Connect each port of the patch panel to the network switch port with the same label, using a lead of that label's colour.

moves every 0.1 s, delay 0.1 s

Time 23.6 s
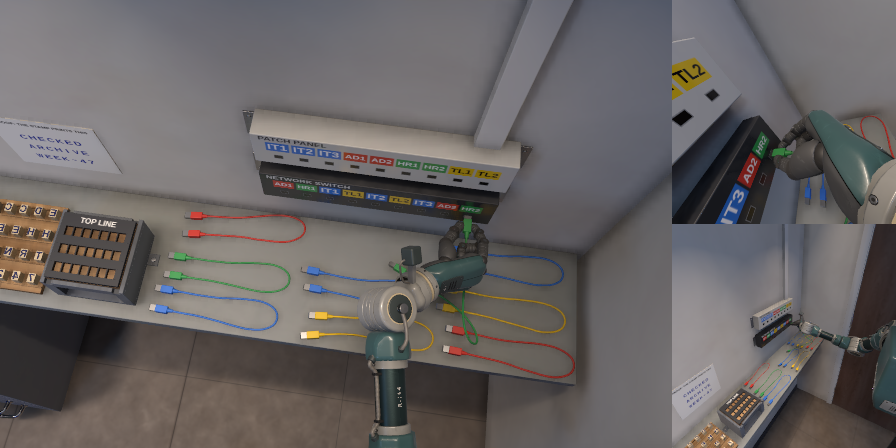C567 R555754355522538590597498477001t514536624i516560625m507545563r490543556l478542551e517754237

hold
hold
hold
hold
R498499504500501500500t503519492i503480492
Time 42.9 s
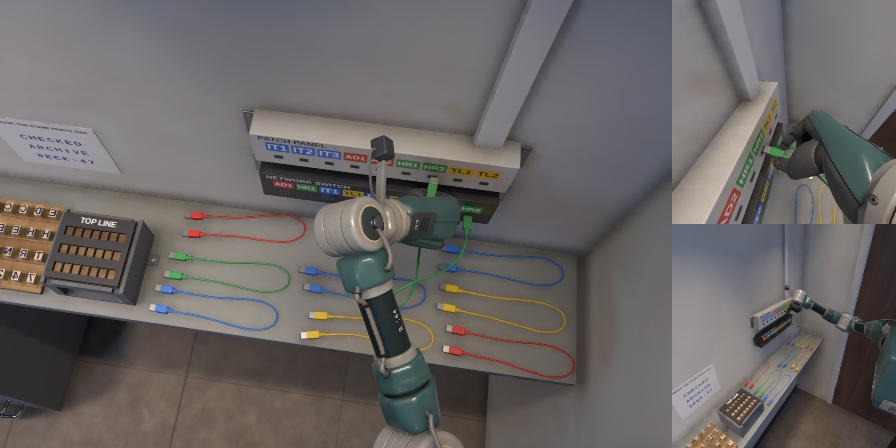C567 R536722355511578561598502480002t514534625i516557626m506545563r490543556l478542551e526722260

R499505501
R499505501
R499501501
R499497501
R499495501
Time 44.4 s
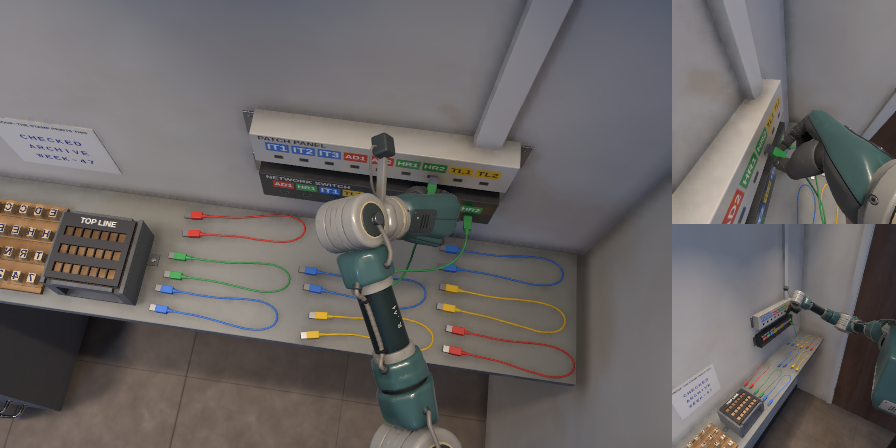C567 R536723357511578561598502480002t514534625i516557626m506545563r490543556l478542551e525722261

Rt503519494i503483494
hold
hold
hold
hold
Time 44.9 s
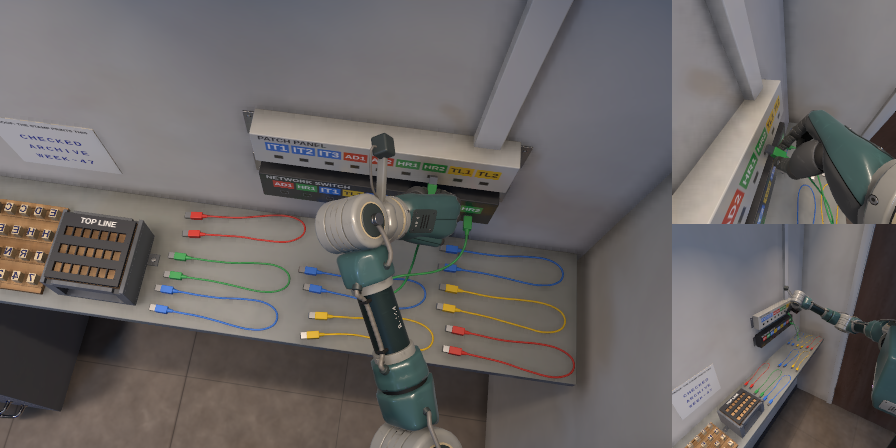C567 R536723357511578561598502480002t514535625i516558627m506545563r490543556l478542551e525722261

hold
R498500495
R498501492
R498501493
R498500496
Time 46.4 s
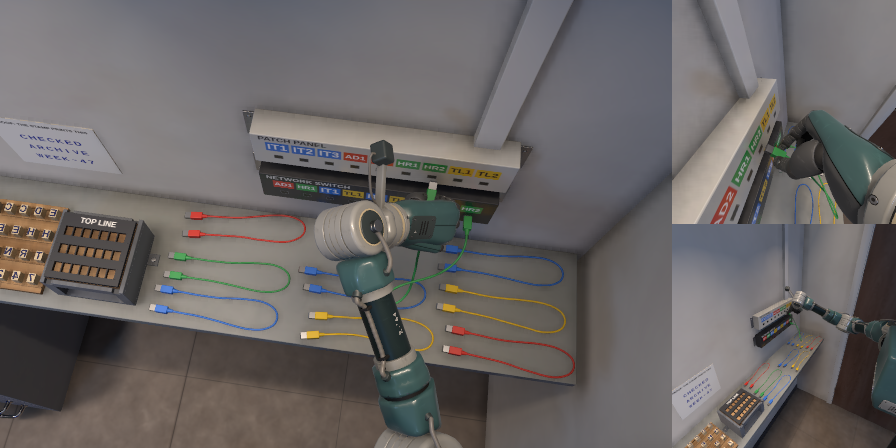C567 R536723355511578561598502480002t514535625i516558627m506545563r490543556l478542551e526723259

R498493503488498500500
R497491505485498499500
R497492505485499499500
R498494503490499500500
R499498501
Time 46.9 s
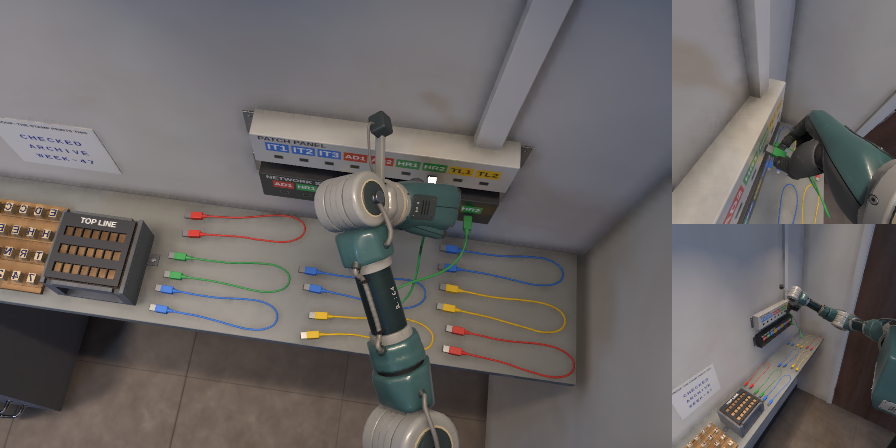C567 R535721357510590543598498482002t514535625i516558627m506545563r490543556l478542551e521716268

R500501500
R499503500
R498504500
R498504500
R499500500
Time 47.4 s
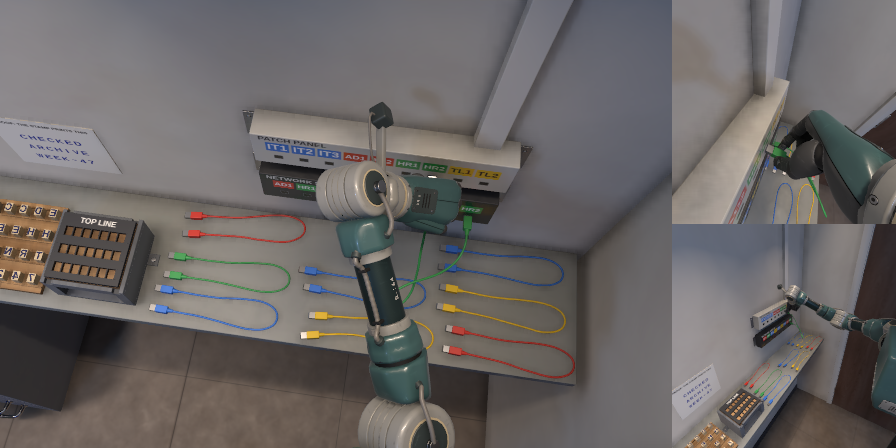C567 R535722357510590542598498483002t514535625i516558627m506545563r490543556l478542551e521716268

R499497499
R498495499
R498495500
R499497501
R499500501
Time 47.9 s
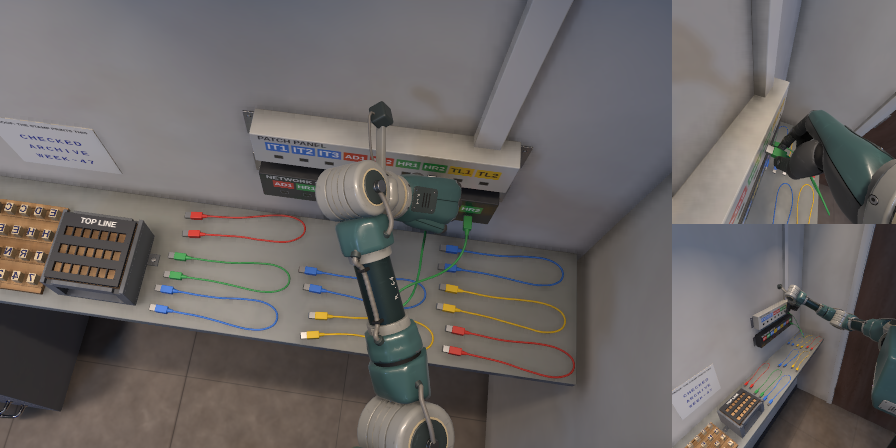C567 R535721357510590542598498483002t513535625i516558627m506545563r490543556l478542551e521716268

hold
R499498500
R499496500
R498495500
hold
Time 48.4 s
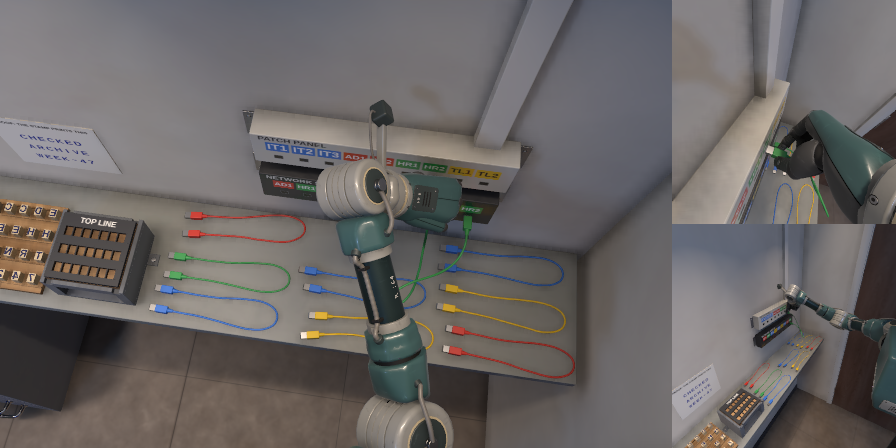C567 R536721357510590542598498483002t513535625i516558627m506545563r490543556l478542551e521715268

hold
hold
R499498501501500502500t506519493i504480492
R499498503501500503500t506520493i504479492
R499498505501500503500
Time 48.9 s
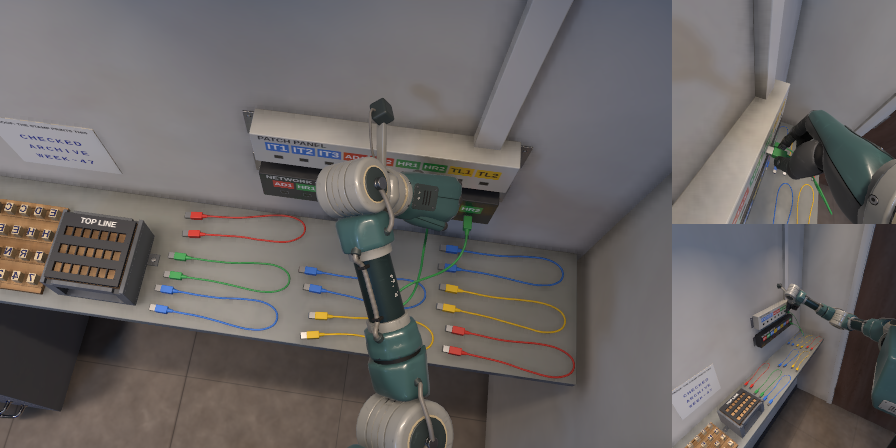C567 R536720358508590542598500482001t513536625i518559627m506545563r490543556l478542551e520715269

R497498505t505518493
R497499503
hold
Rt507518494i498478491
hold
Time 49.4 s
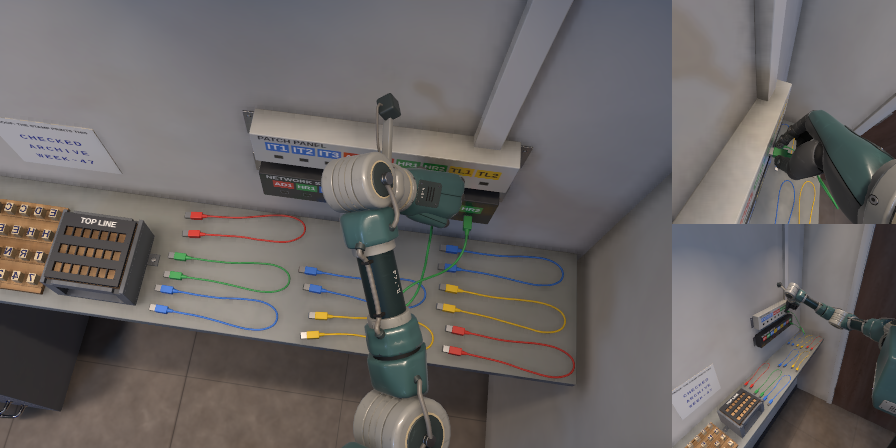C567 R536720359506590543598502482000t513536624i521558627m506545563r490543556l478542551e520715270

hold
hold
R497501499508500498500t509522492i502475489e508507489
R496502497516501497500t510527488i503470485
R497502495520502497500t510528488
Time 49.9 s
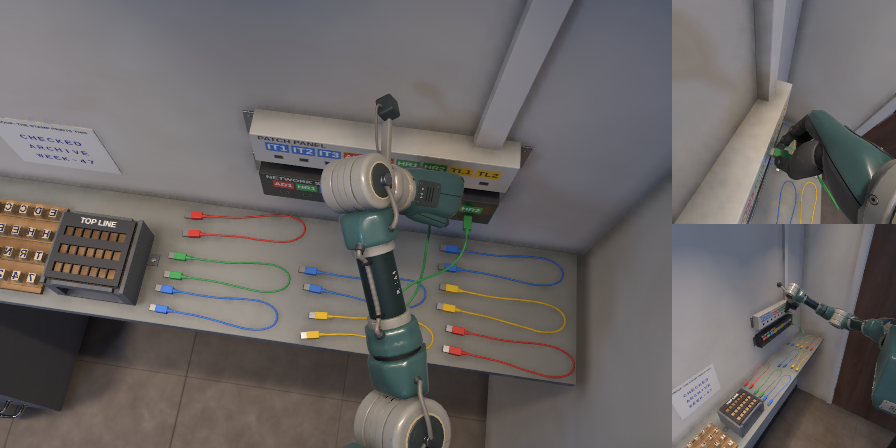C567 R535720359508587549598501482001t513535625i516558627m506545563r490543556l478542551e522717266

R497502496520502497500t510529487i506471486
R497502496520502497500
R497502497520502497500t509529487
R497502497519502497500
R498502497519502497500e506513482
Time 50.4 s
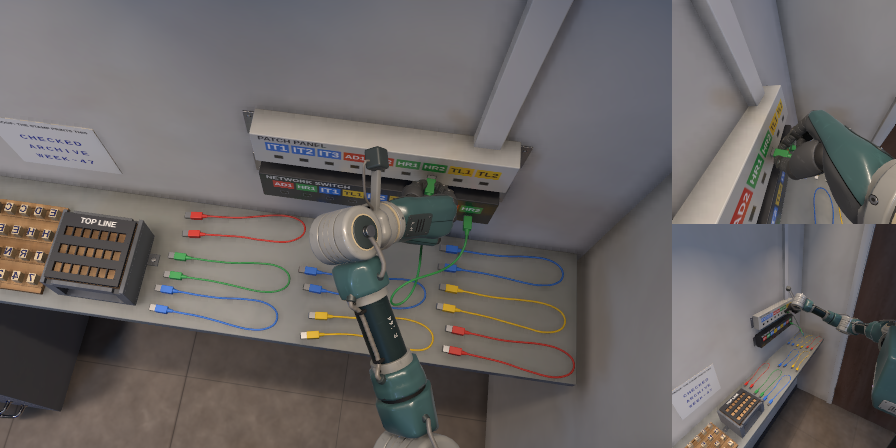C567 R535721359515563576598502479001t514536625i516558626m506545563r490543556l478542551e526727256

R498503497520503496500
R498502498519502497500
R498501500512501498500
R498500503t503529488i506470486
R499499505
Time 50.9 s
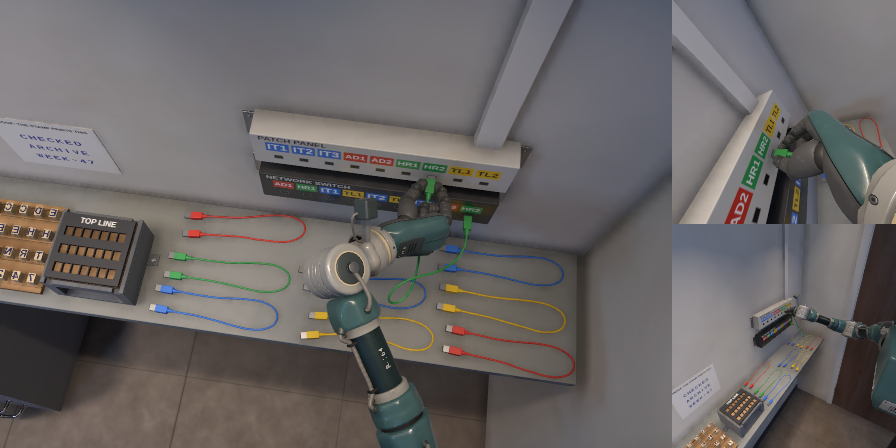C567 R535721358520538590597504476001t515536625i516558626m506545563r490543556l478542551e527733250

R499500507
R500500508
R500501509
R500502510
R500502511
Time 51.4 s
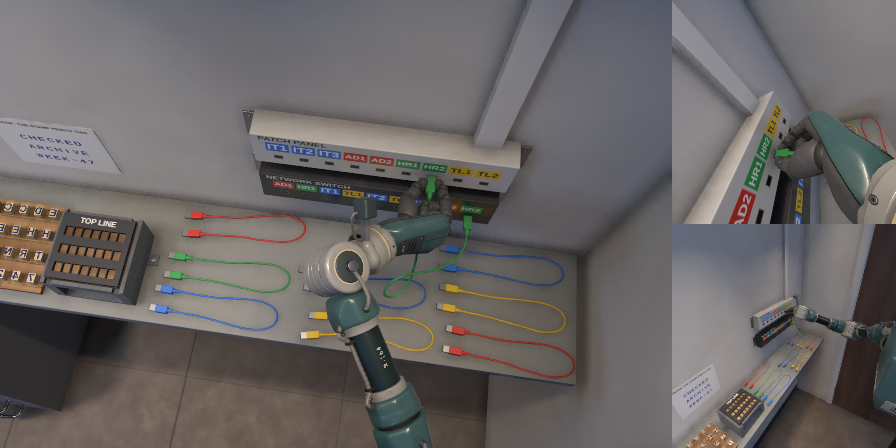C567 R535721359521538590597504476000t512536624i516558626m506545563r490543556l478542551e526733251

R500502511
hold
hold
R500502504t506527488
R500500500t505520492i504477490m500500502r500499502l501499501
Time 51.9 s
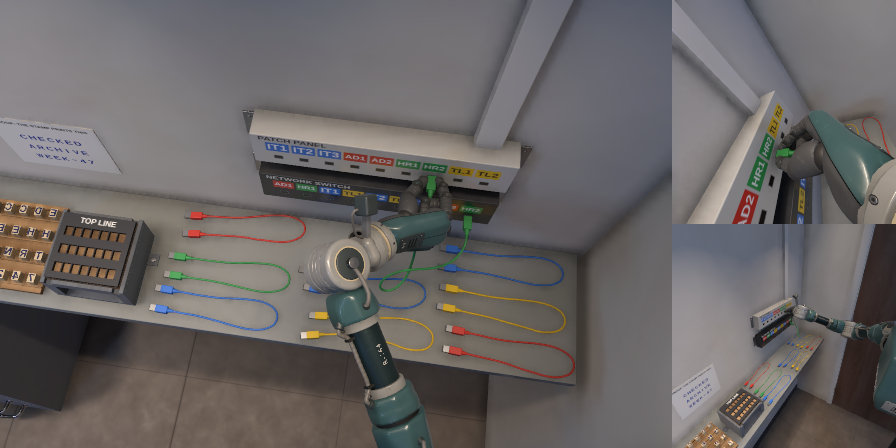C567 R535721360521538590597504476000t512536624i516558627m506545563r490543556l478542551e526733252

R499500500t504505498i501493497m500499503r500498506l501498505e503496498
R499499499t503494500i499504499m500499509l500499505
R498496494t502493500i498506499m500500507r500499507l500499503
R497494484t502493501i498505499m500500503r500499506l500500502
R496492469499497499500m500500502
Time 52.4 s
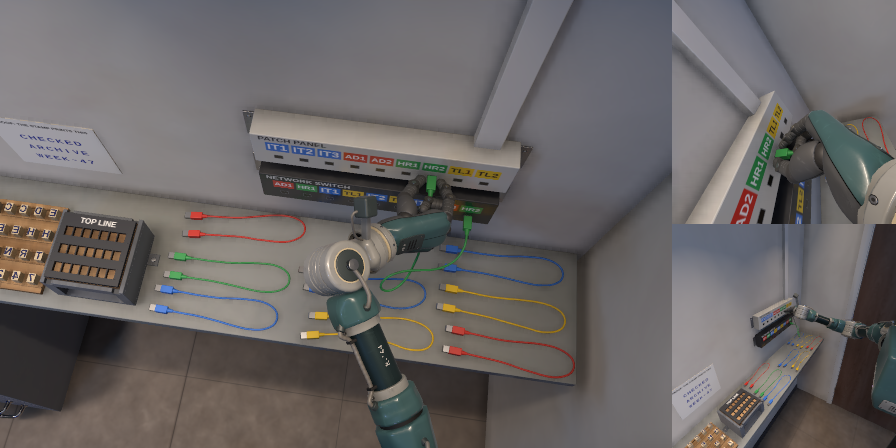C567 R535720358520538590597504477009t515530624i516564625m506544571r490540565l478540557e528732249

R495490457498492499500t500499500i499501500m500500502l501500502e525489459
R495489448498488498500e531478444
R494490445498486497500m500500502r500500499e532465434
R492491449496484498500i500499500r500500499l500500501
R491492456494484499500
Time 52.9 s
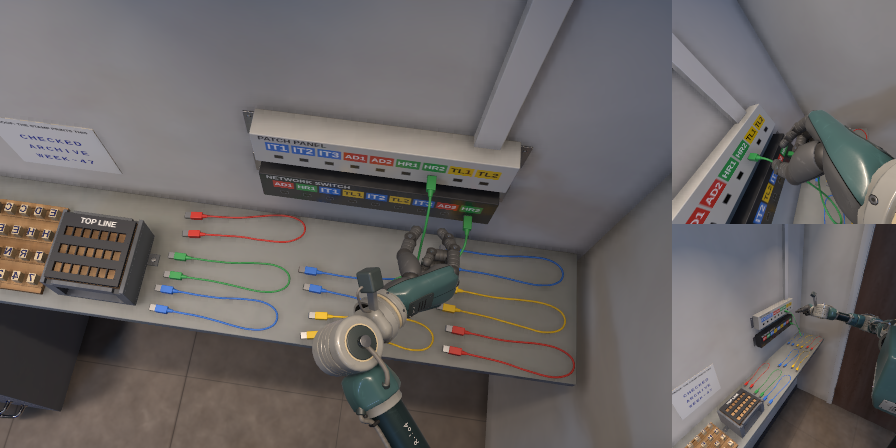C567 R532715332503541591600500497010t515529624i515565626m506544574r490540566l479540559e543718219

R489495472491484501500e512440452
R487498489489484503500
R488501500488484504500l501499501
R490502503487485503500
R489502503487485502500
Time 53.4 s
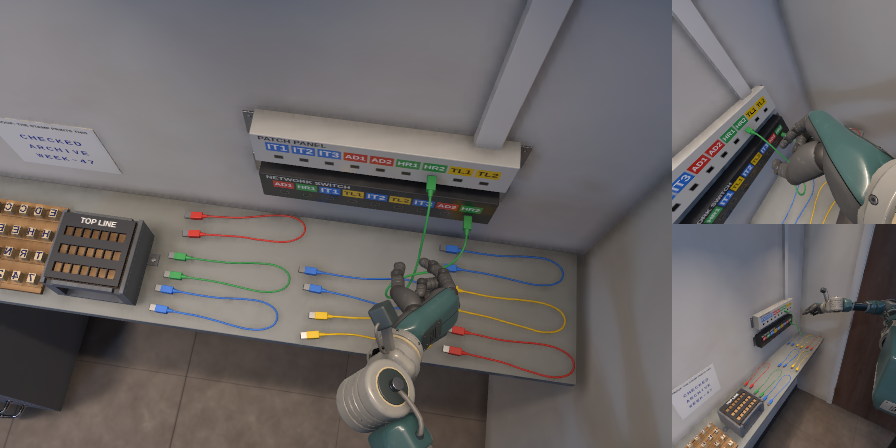C567 R526716325476557578597507525010t515529624i515564625m506544574r490540566l479539560e546699206

R488503503488485502500
R488506502489484501500
R488510502489484501500
R487514501489484500500
R486518501490483499500
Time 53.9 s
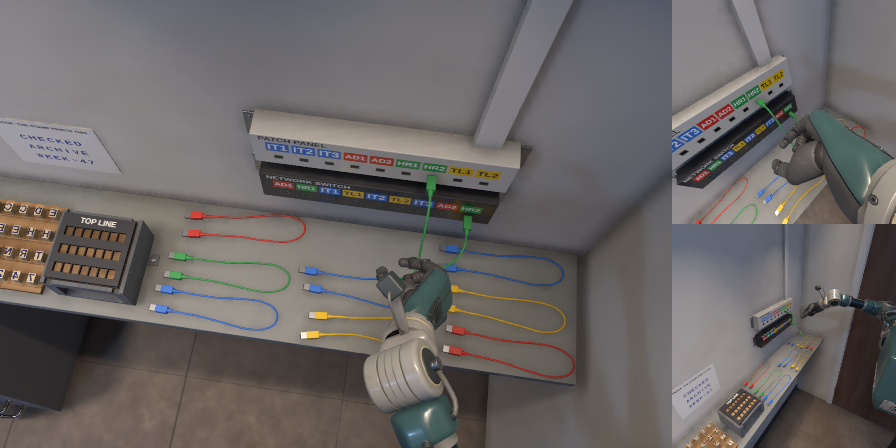C567 R519721325455571554585517549010t515529624i515564625m506544574r490540566l479539560e546705211

R486523500491482498500
R486528499492482498500
R486533498493482498500
R485538498495482498500
R484542497497481498500
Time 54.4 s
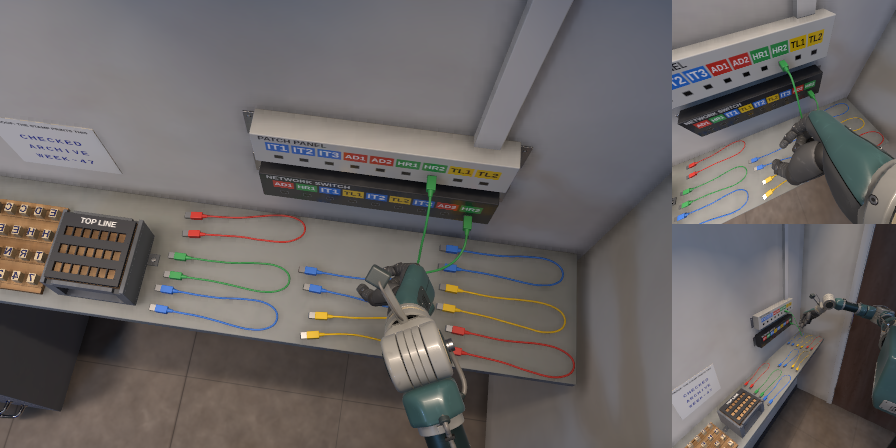C567 R512737324443578526565524572010t515529624i515564625m506544574r490540566l479539560e545712214

R484544496499481497500
R483544496501481498500
R483544496502481499500
R484545496504481500500
R484544496506481501500
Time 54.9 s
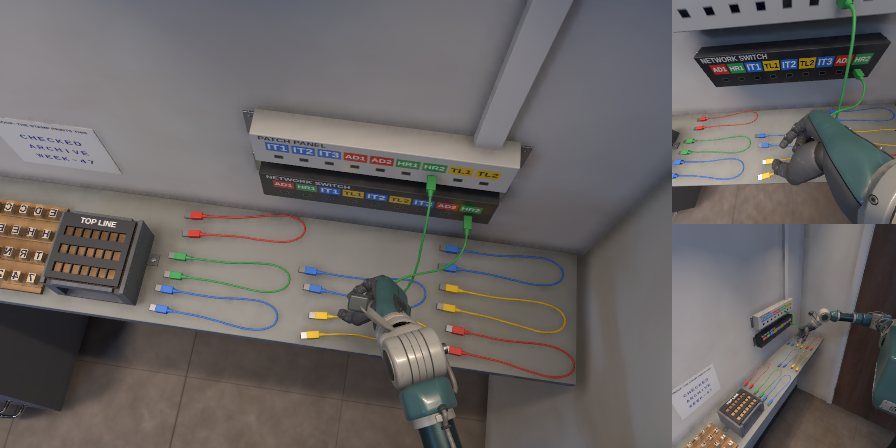C567 R503761322439579506536521591010t515529624i515564625m506544574r490540566l479539560e542720215

R485543496507482502500
R486542496507482502500
R489541497508483503500
R491540498508483505500
R495539498508483506500
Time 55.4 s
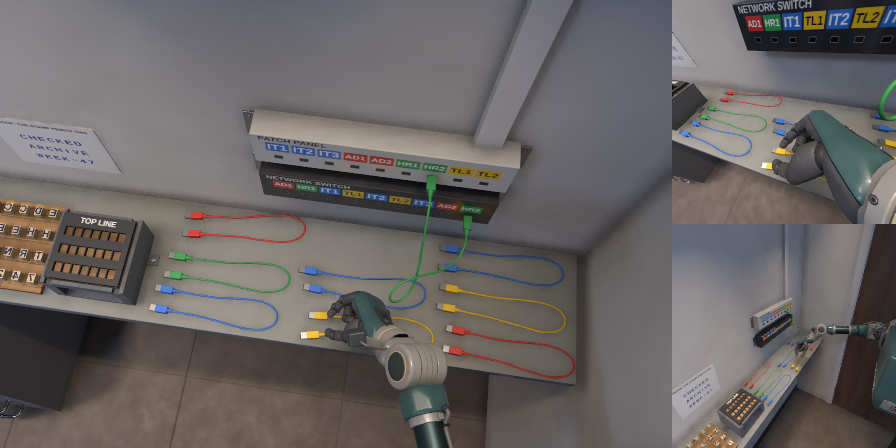C567 R497784320433574496504509599010t515529624i515564625m506544574r490540566l479539560e536736216

R498536499508484506500
R498524499506489504500
R498509499503495502500
R499500499
hold
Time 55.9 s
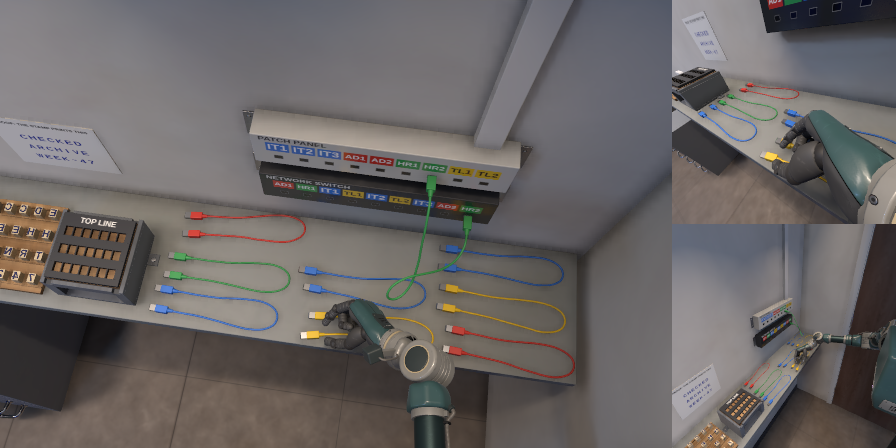C567 R496794319429570490487501599010t515529624i515564625m506544574r490540566l479539560e529746220

hold
hold
hold
R500498499
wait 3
R492506499500502500500t500497500i500503500
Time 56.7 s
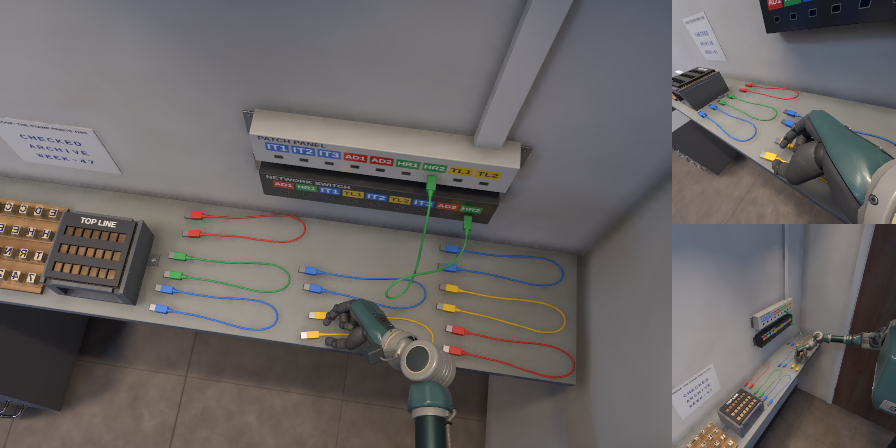C567 R497794320429570490487501599010t515529624i515564625m506544574r490540566l479539560e529746220

R485512499500503499500
R484514499499503499500
R488513500
R493512500500502500500
R496511499
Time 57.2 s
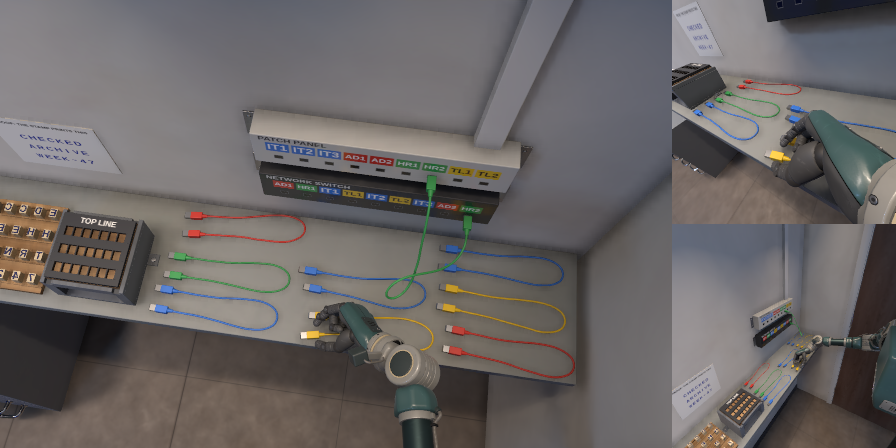C567 R491800320429570492491502600014t515526624i515567625m506544574r490540566l479539560e526749219

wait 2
R499500499
hold
Rt500503500i499497500
Rt500505500i500495500
Rt500505500i500495500
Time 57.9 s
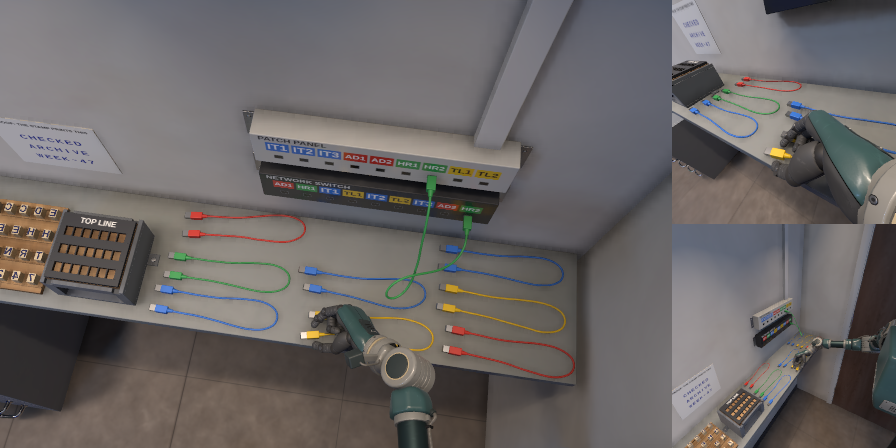C567 R490802320429570494492501600012t515528624i515565626m506544574r490540566l479539560e526750219

Rt500500499i501494500
Rt500499500i501494500
Ri501494500
Ri500494500
Ri500494500
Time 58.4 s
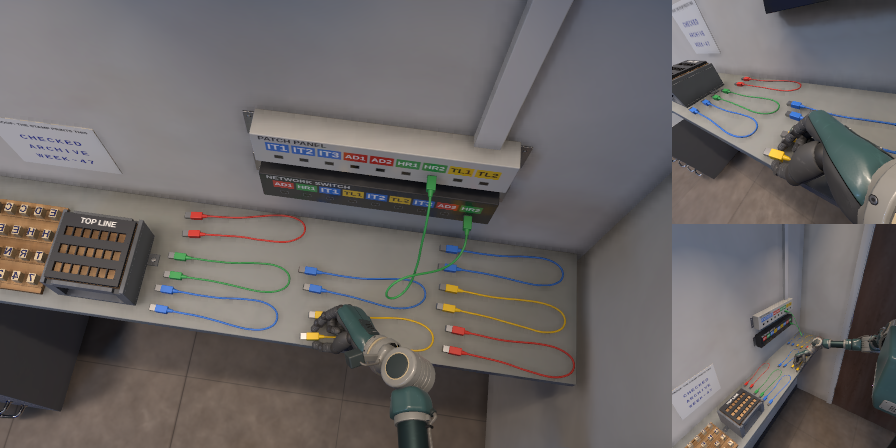C567 R491802320429570493492501600008t515527625i516557626m506544574r490540566l479539560e526750219

Rt499502500i500494500
Rt500509498i501493497m500499499r500500499l500500499
R499500499t501514497i502490496m500500497r500500497l500500497
Rt501509498i501494498l501500497
Rm500500497r500500497
